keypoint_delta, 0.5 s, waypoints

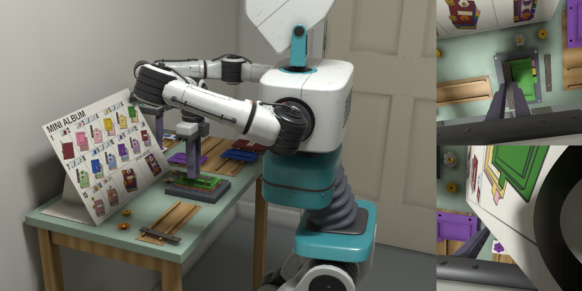R -247 689 1789, 0 100 0, -92 -1 40, 92. L -70 667 1499, 0 100 0, 40 0 91, 17. Base. Camera 728, 0 36 93, 100 0 0

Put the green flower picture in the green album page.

R499508500 L500501500498500496502500504 B500500500
